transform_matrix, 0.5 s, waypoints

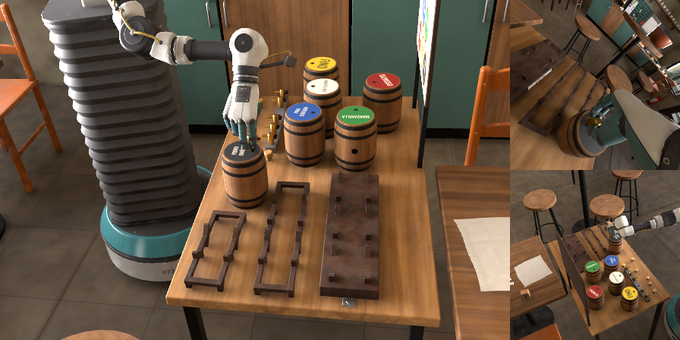R 370 -693 178, -2 2 -100, -29 -96 -1, 9, tips 15 34 124, 24 57 125, 6 59 126, -10 43 56, -22 42 51. Base. Camera 345 -1784 918, 2 80 -60, 99 -10 -10
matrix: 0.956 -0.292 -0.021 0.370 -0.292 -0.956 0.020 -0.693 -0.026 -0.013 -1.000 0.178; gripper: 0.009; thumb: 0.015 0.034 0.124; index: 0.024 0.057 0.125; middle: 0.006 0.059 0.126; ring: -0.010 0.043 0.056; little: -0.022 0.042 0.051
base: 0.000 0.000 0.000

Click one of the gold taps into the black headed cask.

matrix: 0.956 -0.292 -0.021 0.371 -0.292 -0.956 0.020 -0.693 -0.026 -0.013 -1.000 0.171; gripper: 0.014; thumb: 0.015 0.030 0.124; index: 0.024 0.061 0.125; middle: 0.006 0.062 0.126; little: -0.021 0.041 0.051
